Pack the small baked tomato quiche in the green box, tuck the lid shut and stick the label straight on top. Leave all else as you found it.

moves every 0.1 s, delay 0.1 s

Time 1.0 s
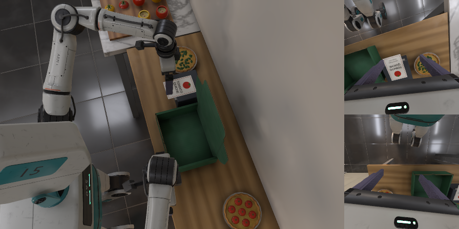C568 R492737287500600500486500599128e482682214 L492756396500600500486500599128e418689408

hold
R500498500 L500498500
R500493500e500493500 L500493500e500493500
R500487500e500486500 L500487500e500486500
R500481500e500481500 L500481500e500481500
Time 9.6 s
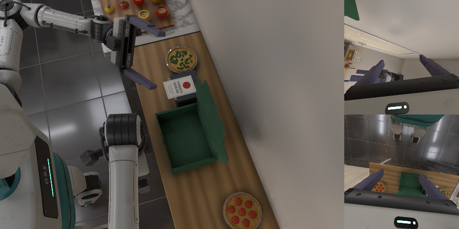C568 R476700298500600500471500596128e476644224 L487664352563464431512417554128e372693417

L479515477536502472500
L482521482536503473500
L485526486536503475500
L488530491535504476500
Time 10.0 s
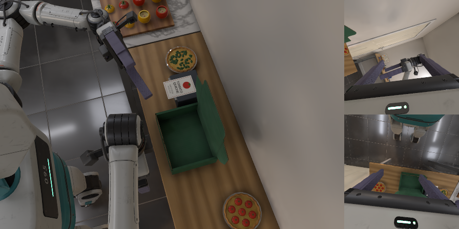C568 R476700298500600500471500596128e476644224 L477670341548484414473404503128e372692417

Re500500499 L491532495534505478500e503494500
L494533499533505481500e504493500
L496533501532506483500e506494500
L497533502531508485500e508493500
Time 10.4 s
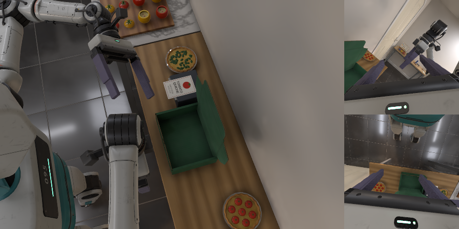C568 R476700298500600500471500596128e476644224 L473684339542516411442429460128e373690417

L496532500531509488500
L495530497529509493500
L494526493526509497500e520487499
L492521491522508500500e518481498
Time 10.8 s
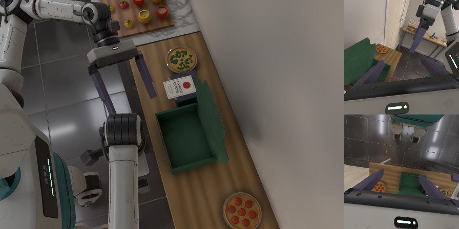C568 R476700298500600500471500596128e476644224 L471698339536548420425465444128e379687417

L491517491518507502500e518482497
L490516491516505503500e517483496
L490515493515504504500e515483496
L491512496514503504500e513481495
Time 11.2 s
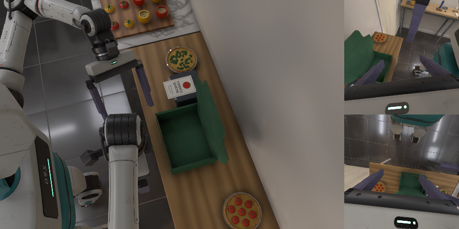C568 R476700298500600500471500596128e476644224 L467706335528571435419480444128e387679416

L492510498513502503500e511481494
L493509501513501502500e509482494
L494509503512500502500e508484494
L494507503511500502500e506485495
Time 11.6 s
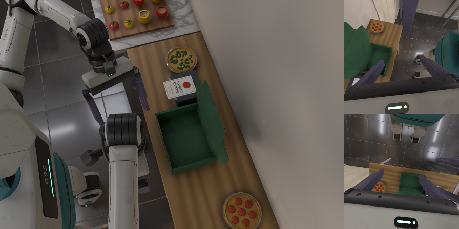C568 R476700298500600500471500596128e476644224 L464711334522584450418488444128e392671413

L495506504510500501500e504486495
L497505505508499501500e503488495
L497504505507499501500e503491496
L498502504506500501500e503491496
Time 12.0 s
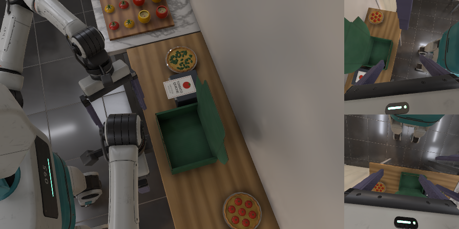C568 R476700298500600500471500596128e476644224 L462714335521590463419495442128e394665411

L498502504505500500500e502492496
L499501503504499500500
L499501502503499500500
hold
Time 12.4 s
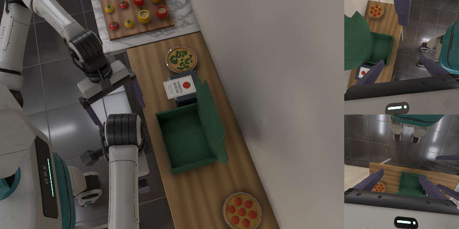C568 R476700298500600500471500596128e476644224 L461715337520594471419499441128e395662409

hold
R513507495500502498497 L506504494500501500497
R527514489500505496492 L512508488500501500492
R541522483500507494500 L519512481
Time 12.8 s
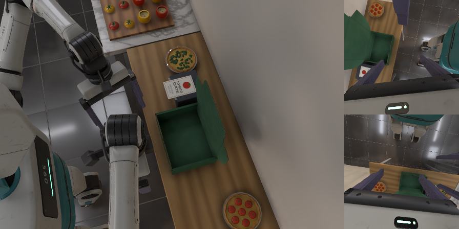C568 R478701297501600500472500596128e476645223 L461716337520594473419500441128e396661409

R550526479500509492495 L524515476500499500485
R553528478500510492500 L526518473e534491482
R554528478499510492495 L528518472499500500494e534493480
R554527478499509491500 L529518471
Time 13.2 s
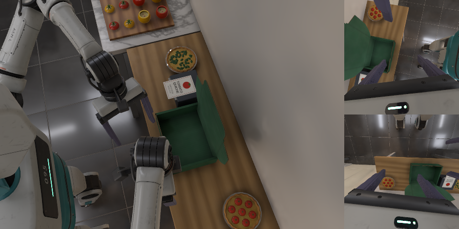C568 R498712289511599499485502599116e480651215 L471722327520594473420500441113e409658403

R553527478500509491495 L528519471500500499494
R554528477500510491500 L528518471500500499500
R554528477500510491495 L528518471499500499494
R554527478500510491500e505513497 L529518472
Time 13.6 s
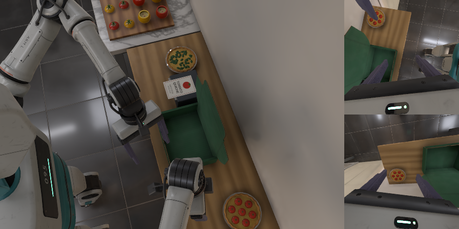C568 R522725279523597496501504600106e483658210 L484731314519594473419500441101e425658392

R553527478500510491495e506513501 L528518472500500499495
R553527478500510491500e507516502 L527520474
R554527477500509491495e508518505 L527523476500500500497
R554527478499509491500 L525527481
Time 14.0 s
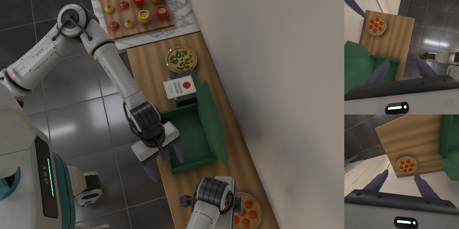C568 R546737269534594491517503599096e486665210 L496739302520594473419500441090e439661379

R553528480499509491496 L523529486
R548532488500509491500 L520528491
R542536498500507493500 L516527494e510514488
R531537510500504495500 L511522497
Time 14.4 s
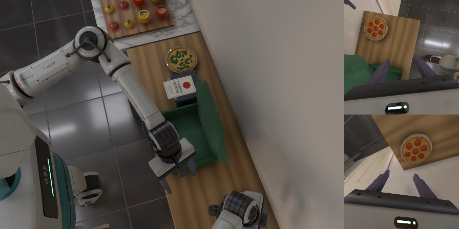C568 R568750260543589485530502595087e489675216 L506751295519594473419499441087e447670370

R520534518500502496500 L508514499
R510524517 L504509500
R504515513501500499500 L503506500
R502508509 L502505500
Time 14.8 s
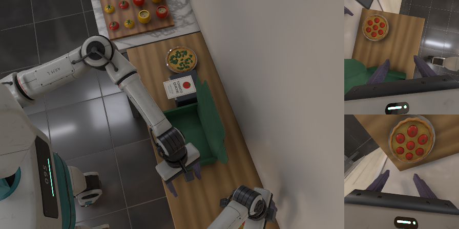C568 R578765265547587482535501594087e491687230 L510759294520594473419500441087e450674367

R501505506 L501503500
hold
L500500500
hold
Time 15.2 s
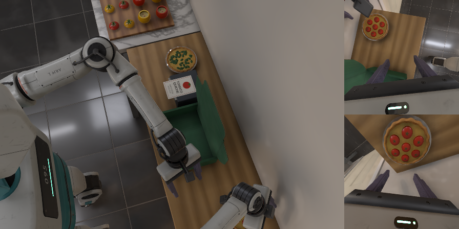C568 R579767267547587483535500594087e491690233 L511760294520594473419500441087e450675367

hold
R498512501 L500506500
R497524501 L500511500
R496527501 L500515500
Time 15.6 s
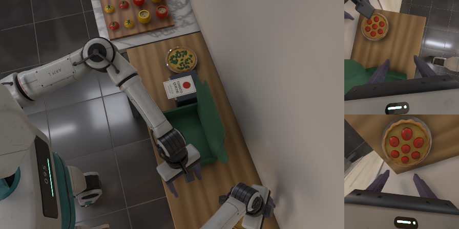C568 R578771267547587483535500594087e491690233 L511762294520594473419500441087e450675367

R495521501500501500500 L500516500
R491512502501502502500 L500517500
R486505502502503504500 L500516500
R480502501504506508500 L500516500
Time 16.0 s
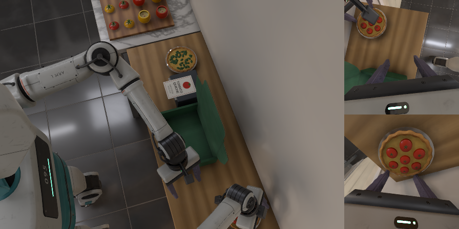C568 R575779268545588483537500593087e491695234 L511769294520594473419500441087e451679366

R474502500505508513497 L500516500
R471502499507510515500 L500516500
R471503499507510514500 L500515500
R471503500508510514496 L500511499
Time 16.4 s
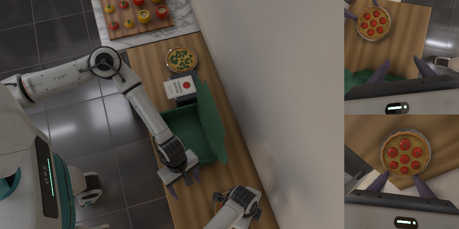C568 R564779268526596486549499587086e491694231 L511776294520594473419500441087e452683365

R470502500509510514500 L501508499
R470502500509511513503 L502505498
R471502500509511513500 L502503497
R470501501510510513500 L502502497
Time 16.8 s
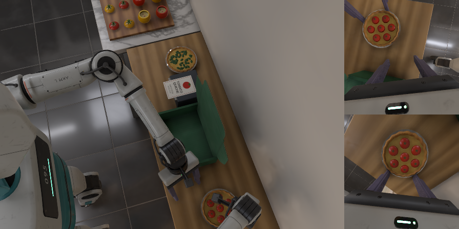C568 R551780268505600497562499578084e492694224 L511780293520594473419500441087e453686364

R470499501511510512500 L502501497
R471499501511510512500 L502500497
R471499501511510512500 L501500497
R472500502512510510500e495502471 L502500498
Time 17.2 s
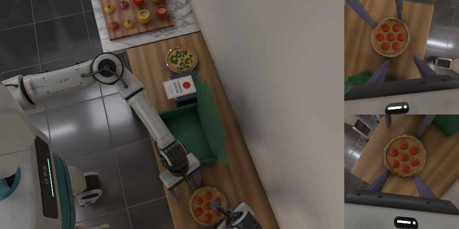C568 R538780268488598514574500567086e491696213 L512780292520594473419500441087e453686363

R475499502511509509500e493501472 L502500498
R485499501507505506500e495504483 L501499498
R494500502
R499499502500500500500
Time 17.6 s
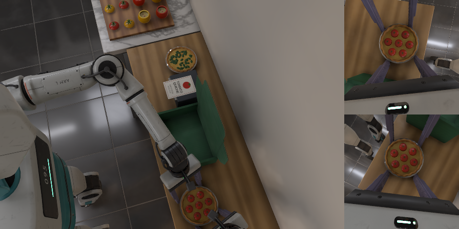C568 R530780268480594528581500559086e488697202 L513780291520594473419500441087e454687362

hold
hold
hold
R500488502500500500500 L501487500499502499500
R499475503500502500500 L502474501499503499500
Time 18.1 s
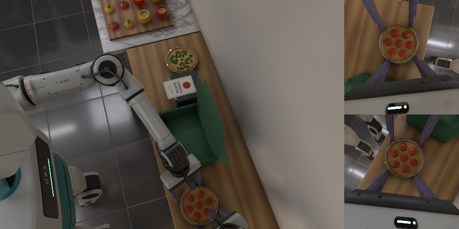C568 R530780268480594528581500559086e488697202 L513780292519594473419500441087e454687362

R499464504500505500500 L503464504500505499500
R498459506500507500500 L504459507500507500500
R496460513500508500500 L504460515499509500500
R493465521500509500500 L503465524499510500500e491487518
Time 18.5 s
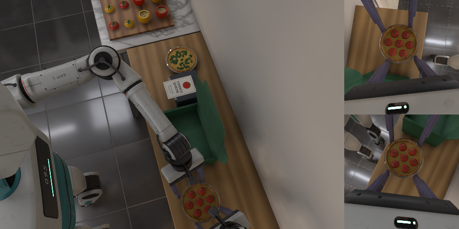C568 R529769269481594528584500554086e488691199 L513769293518594472416500446087e452681365

R490476532501509500500 L500476534499509499500
R489487540501509500500 L498486541500509499500
R487495544500508501500 L496495545500509500500
R487498545500508500500 L496499546499508500500
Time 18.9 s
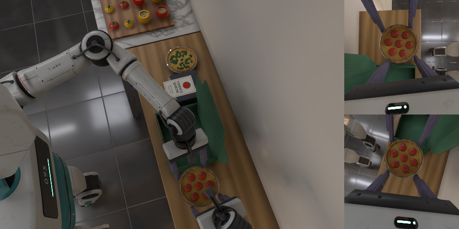C568 R525756282487594531592500540086e488685202 L513756308513594469408500460087e447678375

R487501546501507500500e505495527 L495501546499507499500
R487501546501506500500 L494501547500506499500
R487502547 L493501547500504500500
R488503547500501500500 L491502546
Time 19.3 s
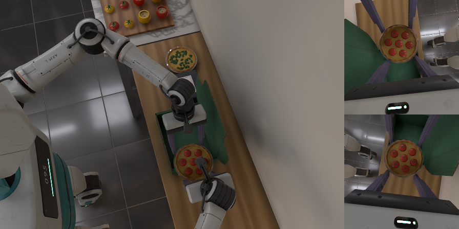C568 R520756301490594532596500529086e491683214 L511756329510594467404500471087e440681387

R489503545 L491503543
R491503541 L492502539
R493502531 L494501529
R496501520 L497500518e491497507
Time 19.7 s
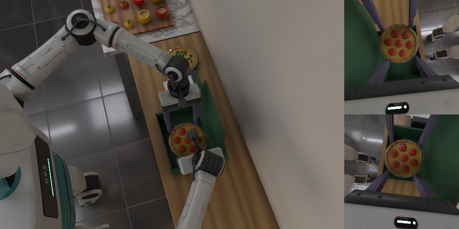C568 R515757320490594532596501528086e491684231 L507758348509594467404499473087e431683397

R498500512 L499499510
R499500508 L499499506
hold
hold
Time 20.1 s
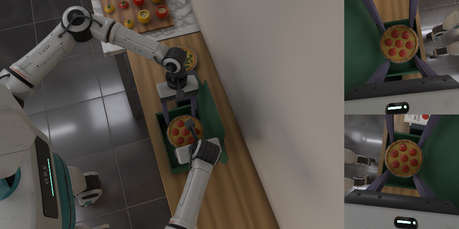C568 R513758326490594532596500528086e490685236 L505758354509594467404499472087e429683399

hold
R499502502 L500502501
R499507504 L499506502
R500517504 L500515502
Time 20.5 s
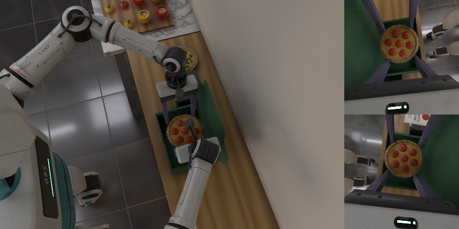C568 R513759327490594532596500528086e490685237 L505759354509594467404499472087e428683399

R502525502 L501524500
R502529501 L502529499
R502529501 L502529499
R502526501 L502525499
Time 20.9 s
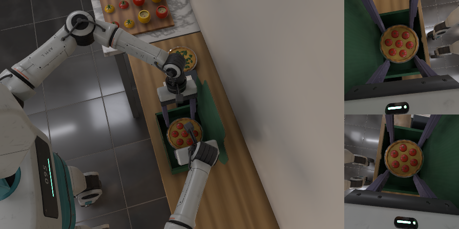C568 R513770328490594532596500528086e490691238 L505770355509594467404499472087e429688399

R501521501 L501521499
R501515501 L501515499
R500511500 L500510499
R500506500 L500505499
